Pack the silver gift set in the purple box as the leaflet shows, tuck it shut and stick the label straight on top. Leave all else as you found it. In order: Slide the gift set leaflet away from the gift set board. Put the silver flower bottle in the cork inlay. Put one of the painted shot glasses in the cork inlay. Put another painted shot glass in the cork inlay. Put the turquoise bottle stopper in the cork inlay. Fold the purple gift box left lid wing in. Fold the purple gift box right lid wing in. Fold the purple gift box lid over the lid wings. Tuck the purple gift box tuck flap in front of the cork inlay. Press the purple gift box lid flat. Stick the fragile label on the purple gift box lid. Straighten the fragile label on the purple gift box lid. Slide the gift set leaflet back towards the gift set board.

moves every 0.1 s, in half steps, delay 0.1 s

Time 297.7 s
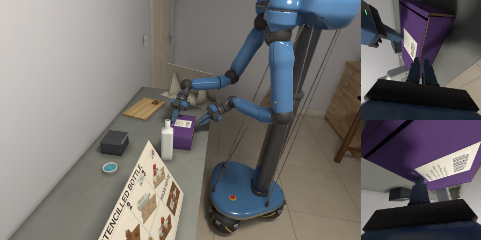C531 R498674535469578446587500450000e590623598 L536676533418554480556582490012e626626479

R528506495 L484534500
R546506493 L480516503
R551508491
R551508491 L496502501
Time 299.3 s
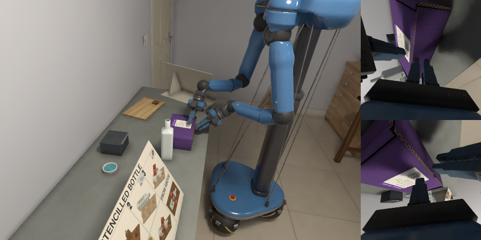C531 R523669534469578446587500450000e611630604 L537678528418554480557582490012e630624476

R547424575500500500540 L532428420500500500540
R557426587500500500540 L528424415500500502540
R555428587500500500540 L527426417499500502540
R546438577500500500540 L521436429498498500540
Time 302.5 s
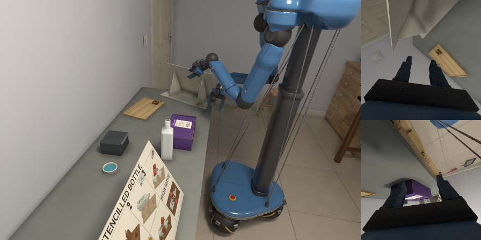C531 R564674580469579446587500450075e662626615 L523627619453563562479560423044e594630525

L506486624489538505500
L508490607489534505500
L506494583491528504500
L501498545497514503500
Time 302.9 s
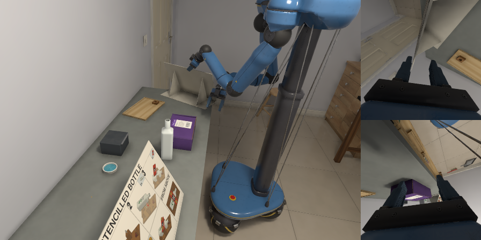C531 R564674580469579446587500450075e662626615 L524624645468568566455551426044e583621544

L499500511500504500500
hold
hold
hold
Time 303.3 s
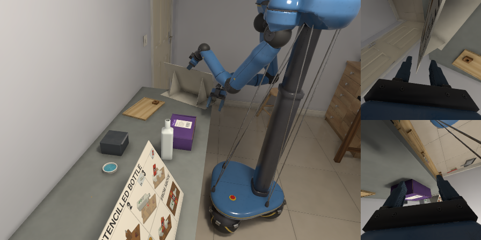C531 R564674580469579446587500450075e662626615 L525624648471568567452550428044e581618548

hold
L493514514
L488526526
L486530528
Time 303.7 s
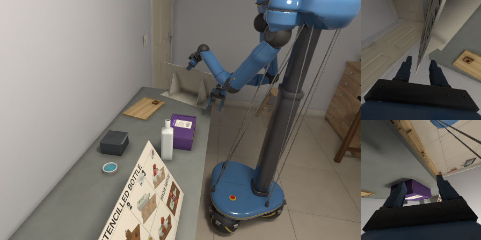C531 R564674580469579446587500450075e662626615 L523626650471568567452550428044e581618549

L488528528500500500460
L490526527500500500460
L489524523500500502460
L493514512
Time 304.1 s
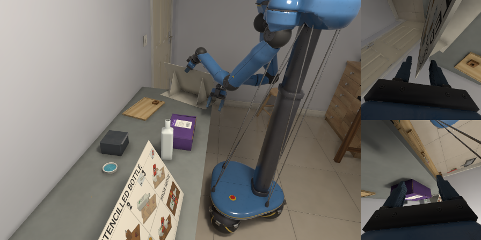C531 R564674580469579446587500450075e662626615 L521633657470568567452550428036e579615553

L499502502500500500464
hold
hold
hold
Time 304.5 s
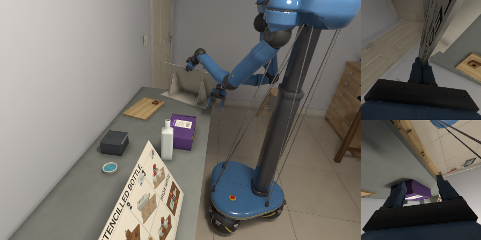C531 R564674580469579446587500450075e662626615 L520634658470568567452550428006e579615553

L500498500
L497494497500504500500
L494490493500514500500
L491488490502522500500
L490492486502526500500
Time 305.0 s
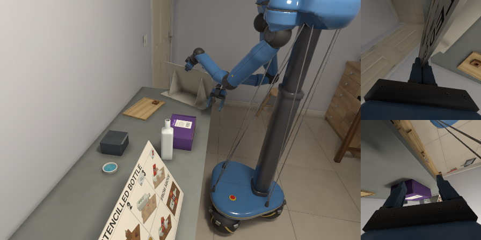C531 R564674580469578446587500450075e662626615 L519633657475568569447550431006e578614553

L490494484500528500500
L490496484500528500500
L490498486502526501500
L490498486502526501500
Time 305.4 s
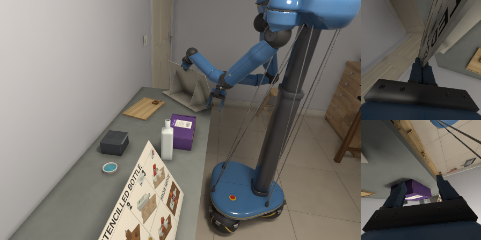C531 R564674580469578446587500450075e662626615 L517632653492568573432550446006e571612551

L490498484500528500500
L489496482500528500500
L491498482500526500500
L491498482502526500500
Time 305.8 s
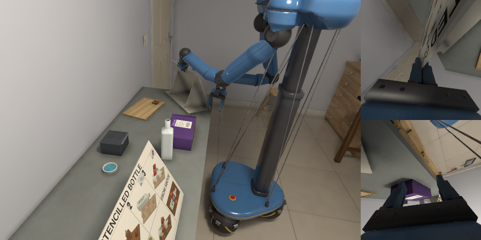C531 R564674580469578446587500450075e662626615 L514632649508568573422550461006e565609551

L493498481502528500500
L493498481500528500500
L493498479500526500500
L492498477500526500500
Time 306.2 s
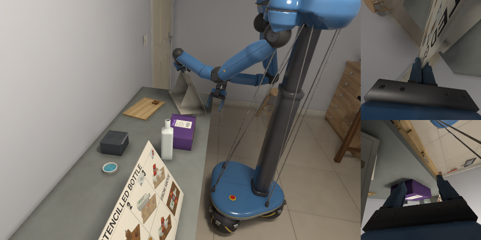C531 R564674580469578446587500450075e662626615 L513632646521568570416550477006e560605551

L494498477500528500500
L494498475500528500500
L493498471500526500500
L494498467500526500500
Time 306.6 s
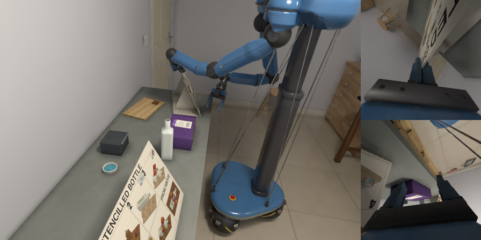C531 R564674580469578446587500450075e662626615 L511632641536568564413550495006e553599552

L495498462500528500500
L493498454500528500500
L492500452500524500500
L496506458500518500500
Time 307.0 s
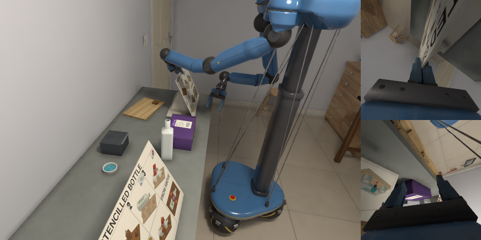C531 R564674580469578446587500450075e662626615 L510632630549568555414549515006e546591552

L499510469500512500537
hold
L500500498498502500500
hold
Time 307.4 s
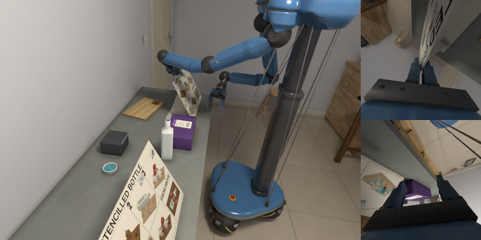C531 R564674580469579446587500450075e662626615 L509634626552568552415550520026e545590551

hold
hold
hold
hold
L486482485
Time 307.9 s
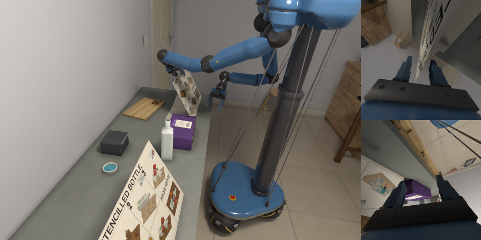C531 R564674580469579446587500450075e662626615 L509634627552568551415550520043e544590551

L472462470
L461446460
L456442457
L459448461
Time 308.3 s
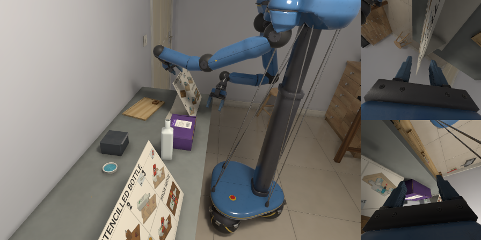C531 R564674580469578446587500450075e662626615 L502625620552568552415549519043e541588549

L469460468
L484476483
hold
hold
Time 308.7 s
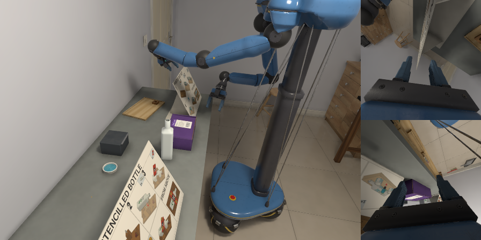C531 R564674580469579446587500450075e662626615 L497618614552568552415550520043e537583546

L502500500
hold
hold
hold
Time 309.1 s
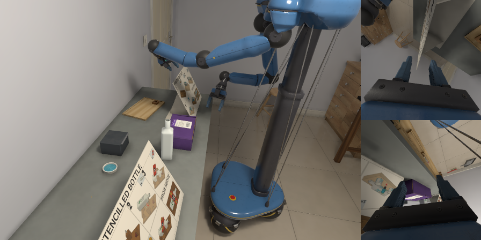C531 R564674580469579446587500450075e662626615 L497618614552568551415550520043e537583546

hold
hold
hold
hold
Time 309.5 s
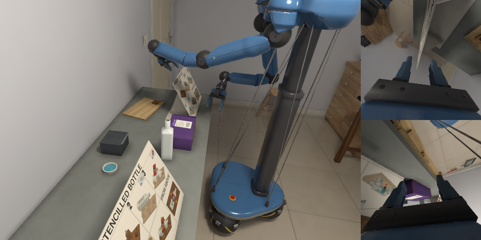C531 R564674580469579446587500450075e662626615 L497618614552568551415550520043e537583546

hold
hold
